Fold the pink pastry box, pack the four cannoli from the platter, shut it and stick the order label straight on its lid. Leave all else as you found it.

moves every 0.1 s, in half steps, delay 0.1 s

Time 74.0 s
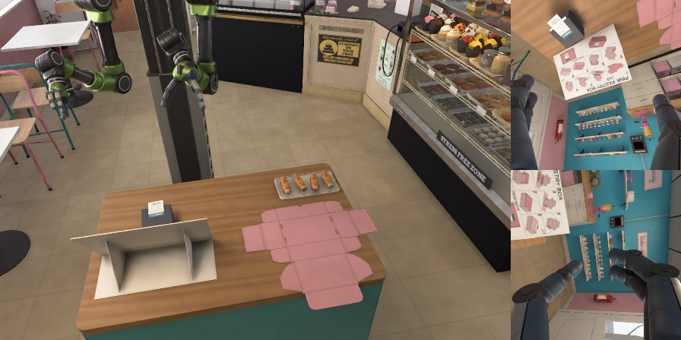C537 R317655550536516408500402482032t500475645i512524646m488524646e330678661 L427654552489583446592488462126t500580643i512421644m488421644e435676643

hold
hold
hold
hold
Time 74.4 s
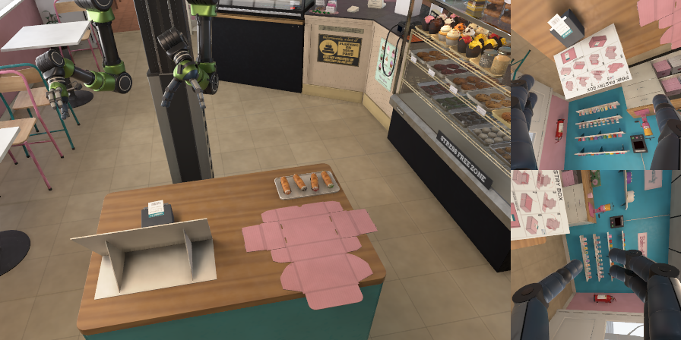C537 R318655550536516408500402482032t500475645i512524646m488524646e330678661 L428654552488583446592488462126t500580643i512421644m488421644e435676643

R501498504
hold
hold
L501498504
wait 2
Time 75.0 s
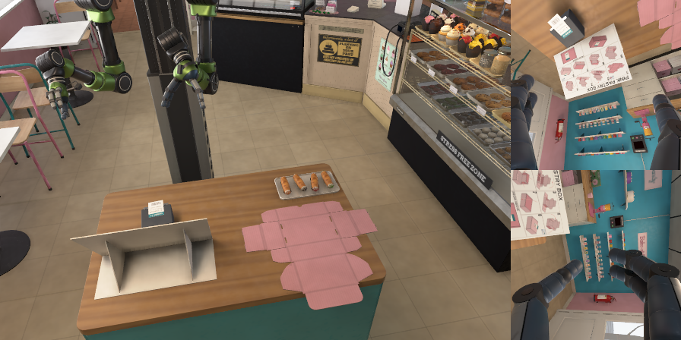C537 R318655550536516408500402482032t500475645i512524646m488524646e330678661 L428654552488583446592488462126t500580643i512421644m488421644e435676643

B499503499
B497508498
B496514497
B495518497
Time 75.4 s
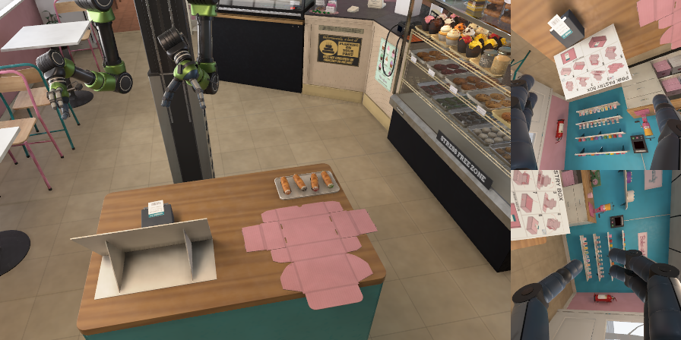C537 R318655551536516408500402482032t500475645i512524646m488524646e332678661 L428654552488583446591488461126t500580643i512421644m488421644e436676643

B493523496
B491528494
B490533493
B488537492
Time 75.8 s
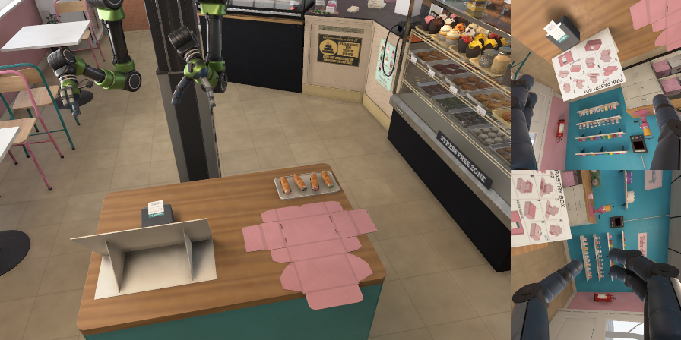C537 R326655555535516408500402482032t500475645i512524646m488524646e341678665 L436654555487583446591488460126t500580643i512421644m488421644e445676646

B487542491
B486546490
B485550490
R505496502 B484553489
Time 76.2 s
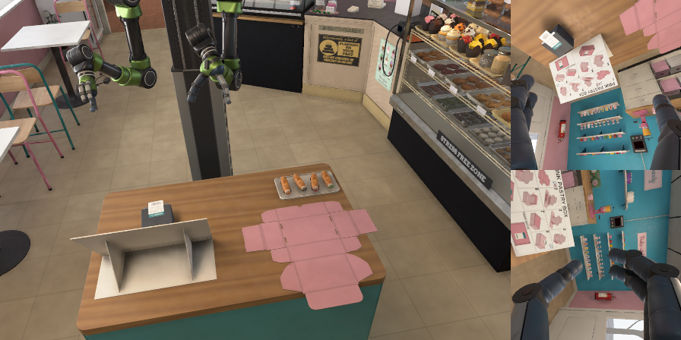C537 R342655563532516407499402482032t500475645i512524646m488524646e358678672 L452654560486583446590488458126t500580643i512421644m488421644e461676650

B483556488
B482560488
B481563487
B481565486
